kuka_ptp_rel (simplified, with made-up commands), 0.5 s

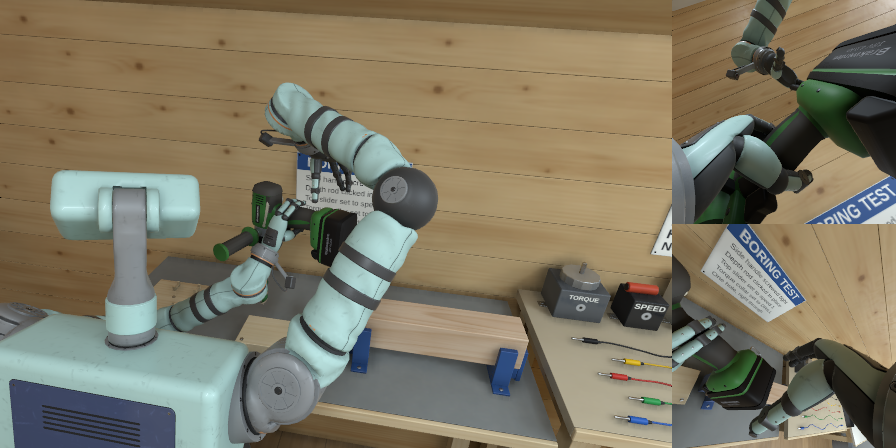R joints 167 65 -113 94 -121 130 -156, 466 -217 454, -11 -17 -98, 87 -49 -1, 81, tips 13 -9 104, 18 87 105, 4 87 105. L joints 66 5 -43 100 -64 -49 101, 539 -138 366, 88 -43 17, 17 -5 -98, 36, tips 21 -11 104, 18 -64 105, 4 -55 103. Torso joints 170. Base. Camera -345 -344 776, 89 12 -43, 16 -99 5

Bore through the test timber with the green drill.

R: PTP_REL {A1 0.06, A2 -0.24, A3 -0.02, A4 -0.27, A5 0.02, A6 0.08, A7 -0.13}
L: PTP_REL {A1 -1.38, A2 -5.99, A3 -0.05, A4 -2.62, A5 -6.55, A6 -3.86, A7 10.63}
L: GRIP(20.6)
